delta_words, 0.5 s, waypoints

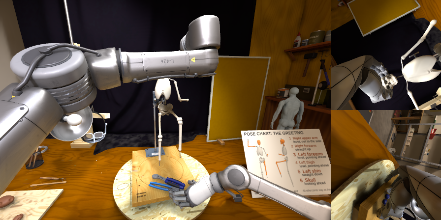R 75 476 453, -45 52 73, -77 20 -61, 78, tips 11 4 133, 25 99 135, -9 97 134, -22 99 131. L 0 -45 592, -81 19 55, -56 1 -83, 36, tips 14 -25 134, 26 -76 136, 7 -79 135, -12 -72 132. Base. Head 0 15. Camera 543, 0 26 97, 100 0 0

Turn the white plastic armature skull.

R right 2 down 20 away 2 tipright 5 open 1t500500500m536499501r502500500 L right 1 down 1 away 1 tipaway 0 open 5t500503500i500497500m500497500r500498500 B500500500
